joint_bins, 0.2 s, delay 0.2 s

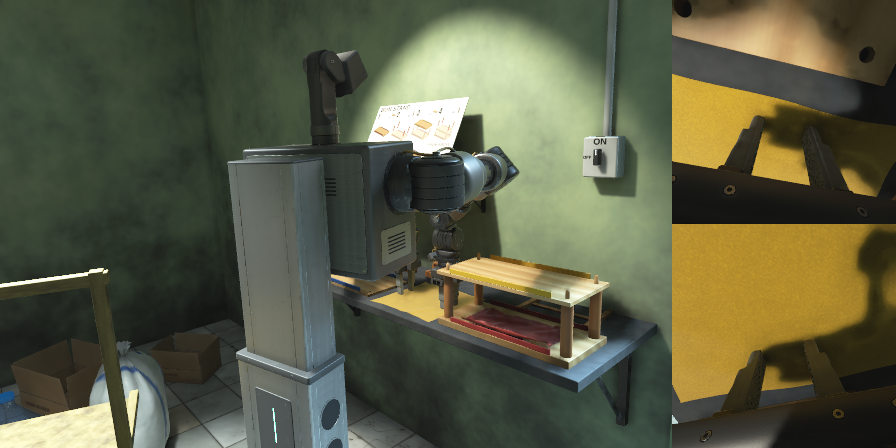R joints 91 -1 -129 79 -52 8 -83, 533 -61 814, 0 0 -100, 96 -26 0, 41. L joints 88 6 -124 69 -57 10 51, 584 122 815, 0 0 -100, 96 -27 0, 41. Torso joints 765. Base. Camera -794 -692 1368, 77 61 -19, 61 -79 -6

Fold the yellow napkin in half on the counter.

127 127 128 127 128 129 127 88 128 128 128 127 128 128 127 94 128 128 128 128
